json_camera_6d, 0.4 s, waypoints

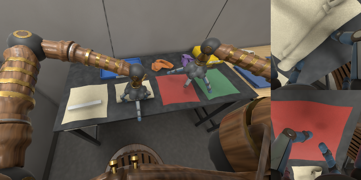R 364 -48 739, 0 58 81, -58 66 -47, 30, tips 0 -25 179, 146 0 157, 0 25 179, -146 0 158. L 0 64 725, -1 52 85, 99 -14 10, 109, tips 0 65 179, 146 0 157, 0 -65 179, -146 0 158. Base. Head -10 54. Camera 654, 0 -58 -81
{"right": {"position": [0.364, -0.048, 0.739], "rotation": [0.815, 0.471, -0.337, -0.579, 0.663, -0.474], "gripper": 0.030, "thumb": [0.000, -0.025, 0.179], "index": [0.146, 0.000, 0.157], "middle": [0.000, 0.025, 0.179], "ring": [-0.146, 0.000, 0.158]}, "left": {"position": [0.000, 0.064, 0.725], "rotation": [-0.171, -0.843, 0.510, 0.985, -0.138, 0.101], "gripper": 0.109, "thumb": [0.000, 0.065, 0.179], "index": [0.146, 0.000, 0.157], "middle": [0.000, -0.065, 0.179], "ring": [-0.146, 0.000, 0.158]}, "base": [0.000, 0.000, 0.000], "head": [-0.172, 0.942]}

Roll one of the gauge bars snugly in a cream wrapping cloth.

{"right": {"position": [0.364, -0.049, 0.739], "rotation": [0.815, 0.471, -0.337, -0.579, 0.663, -0.474], "gripper": 0.030, "thumb": [0.000, -0.026, 0.179], "index": [0.146, 0.000, 0.157], "middle": [0.000, 0.025, 0.179], "ring": [-0.146, 0.000, 0.158]}, "left": {"position": [-0.003, 0.043, 0.722], "rotation": [-0.171, -0.844, 0.509, 0.985, -0.138, 0.101], "gripper": 0.109, "thumb": [0.000, 0.065, 0.179], "index": [0.146, 0.000, 0.157], "middle": [0.000, -0.065, 0.179], "ring": [-0.146, 0.000, 0.157]}, "base": [0.000, 0.000, 0.000], "head": [-0.172, 0.942]}
